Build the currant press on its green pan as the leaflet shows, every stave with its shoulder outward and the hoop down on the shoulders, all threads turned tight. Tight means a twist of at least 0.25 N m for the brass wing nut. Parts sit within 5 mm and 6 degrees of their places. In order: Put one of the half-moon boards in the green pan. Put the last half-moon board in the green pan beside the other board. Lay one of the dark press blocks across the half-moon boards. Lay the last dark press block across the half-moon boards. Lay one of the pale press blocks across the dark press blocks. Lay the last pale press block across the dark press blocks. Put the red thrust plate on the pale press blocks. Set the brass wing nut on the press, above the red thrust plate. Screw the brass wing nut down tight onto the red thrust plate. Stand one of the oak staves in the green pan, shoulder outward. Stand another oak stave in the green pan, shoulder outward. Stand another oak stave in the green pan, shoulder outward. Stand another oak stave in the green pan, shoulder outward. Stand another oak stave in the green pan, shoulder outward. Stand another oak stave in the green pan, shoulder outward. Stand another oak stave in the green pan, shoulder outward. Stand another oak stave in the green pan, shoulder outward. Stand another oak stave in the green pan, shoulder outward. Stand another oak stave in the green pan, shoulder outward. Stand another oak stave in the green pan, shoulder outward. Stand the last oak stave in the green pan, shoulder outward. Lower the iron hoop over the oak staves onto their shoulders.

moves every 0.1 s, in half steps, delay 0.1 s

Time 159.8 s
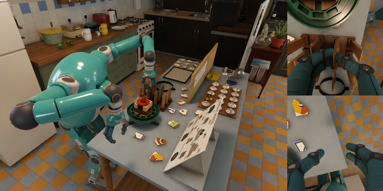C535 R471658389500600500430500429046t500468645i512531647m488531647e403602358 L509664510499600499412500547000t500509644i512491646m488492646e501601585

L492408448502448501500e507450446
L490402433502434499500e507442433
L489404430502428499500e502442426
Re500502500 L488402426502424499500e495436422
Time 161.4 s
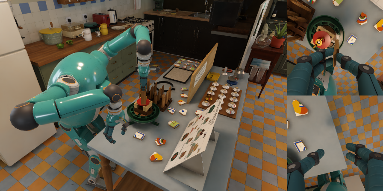C535 R471658389500600500430500429046t500468645i512531647m488531647e403602358 L500636453499600506499506400000t500509644i512491646m488492646e491575524

L499588502e519528499
L498562499e510518495
L500540500e507514496
L500516500e504506501
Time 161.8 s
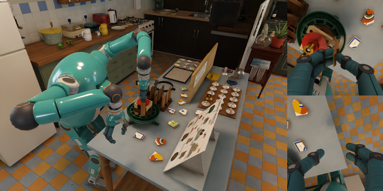C535 R471658389500600500430500429046t500468645i512531647m488531647e403602358 L500654453499600506499506400000t500508644i512491646m488492646e496581524

Le502502501
hold
hold
L500508500498504499500
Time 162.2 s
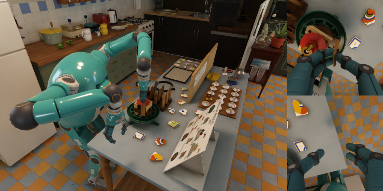C535 R471657389500600500430500429046t500468645i512531647m488531647e403602358 L500654454499600506499506400000t500508644i512491646m488492646e496582524

L502514501496508499500
L502516501
L500516500
L500518500
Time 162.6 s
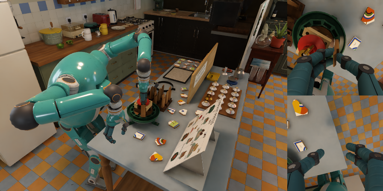C535 R471658389500600500430500429046t500468645i512531647m488531647e403602358 L500657454499600504496504400000t500508644i512491646m488492646e497583525

L500518500
L500520500
L500518500
L500512500
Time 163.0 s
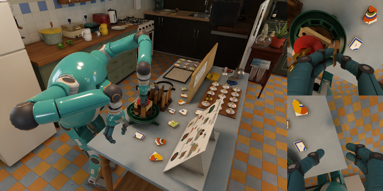C535 R471658389500600500430500429046t500468645i512531647m488531647e403602358 L500661453499600504496504400000t500508644i512491646m488492646e498585524

hold
hold
L499500502t500483491i500513494m500514494
Lt500494497i500505498m500505498
L500498500t500501500i500499500m500499500
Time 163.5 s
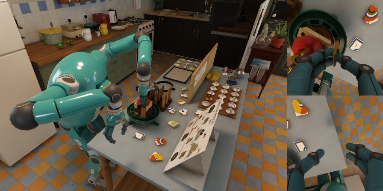C535 R471658389500600500430500429046t500468645i512531647m488531647e403602358 L500662454499600504496504400001t500509645i512490646m488491646e498585524

Lt500502500i500498500m500498500
Lt500503500i500497500m500497500
L500498500t500504500i500496500m500496500
L500488500t500506500i500494500m500493500
L500474500
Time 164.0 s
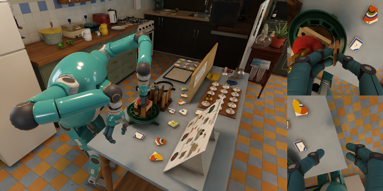C535 R471658389500600500430500429046t500468645i512531647m488531647e403602358 L500662454499600504496504400008t500513645i512487646m488488647e498585524

L500448500t500504500
L502428507500496500500t500502501
L513430529498482499500
L523448557498466499500
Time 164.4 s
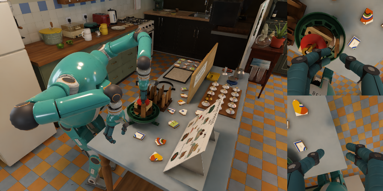C535 R471658389500600500430500429046t500468645i512531647m488531647e403602358 L500649455499600504499503400018t500518645i512483646m488483647e496579529

L536472585498450499500e500470581
L543492604498436499500e499474598
L547514611498432499500e499486604
L546528609499432498500e499498598
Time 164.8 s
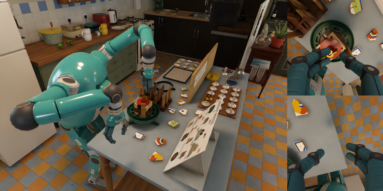C535 R471658389500600500430500429046t500468645i512531647m488531647e403602358 L507644471499600502532502405019t500518646i512483646m488482647e496575543

L545548606500434500500e502512588
L542556599500438500500e500516581
L535564587500446500500e502522565
L528570570500458500500e503522549
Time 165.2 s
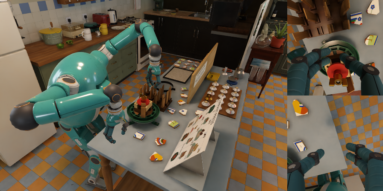C535 R471657389500600500430500429046t500468645i512531647m488531647e403602358 L518655496499600500577501436019t500518646i512483646m488482647e496577567

L517576542500476500500
L506576516501490498500
L501560502
L501538498
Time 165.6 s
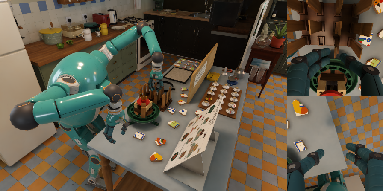C535 R471658389500600500430500429046t500468645i512531647m488531647e403602358 L521669504499600500586501449019t500518646i512483646m488482647e498582569

L501518498
hold
hold
hold
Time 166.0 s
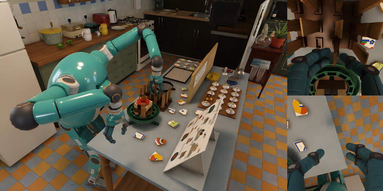C535 R471658389500600500430500429046t500468645i512531647m488531647e403602358 L521674504500600500586500449019t500518646i512483646m488482647e500584568

L500500500t500494500i500504501m500505500
L501500502499498502500
Lt500494500i500504500m500505500
Lt500494500i500506500m500505500
Lt500494500i500506500m500505500
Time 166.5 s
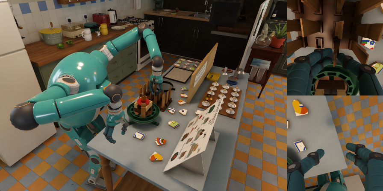C535 R471658389500600500430500429046t500468645i512531647m488531647e403602358 L521674504499600500587501450008t500512646i512486647m488487647e500584569

L500498500t500494500i500505500m500505500
L500486500t500498499i500502499m500501499
L500472500t500489494i500508496m500508496
L501446498t500480488i500515492m500515492
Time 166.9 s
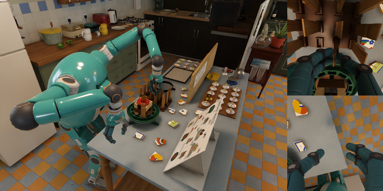C535 R471658389500600500430500429046t500468645i512531647m488531647e403602358 L521672504499600500587501450003t500509646i512489647m488489647e499584569

L503426490500502500500t500475485i500520490m500520490
L509422463500510500500e489470474
L514432435502518501500t500477486i500519491
L518440409504526501500
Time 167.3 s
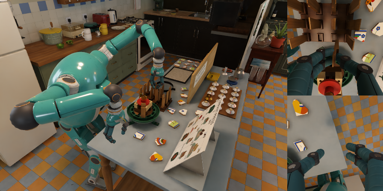C535 R471657389500600500430500429046t500468645i512531647m488531647e403602358 L523656497499600500583501444000t500507645i512490646m488490646e497578564

L514448394503530503500
L495462386503534503500
L472476386503536503500
L447494395501534502500e491506406
